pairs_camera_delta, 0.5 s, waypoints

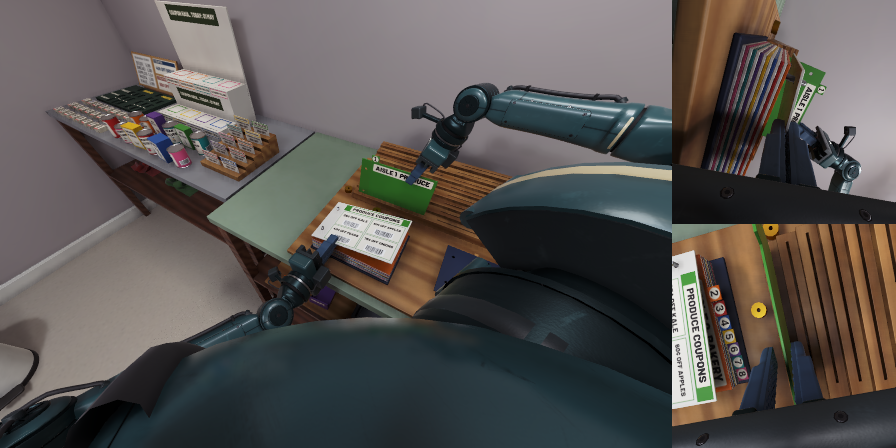R 200 -122 598, -30 50 81, 50 -64 58, 16. L -8 41 552, 53 -64 55, -14 -71 -69, 2. Base. Head -35 49. Camera 515, 0 -66 -75

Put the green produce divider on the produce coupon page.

R: position x=-1 y=+0 z=+0 grip=-16 | L: position x=+0 y=+0 z=+0 rotation rx=+0.0 ry=+0.1 rz=+0.0 grip=+12
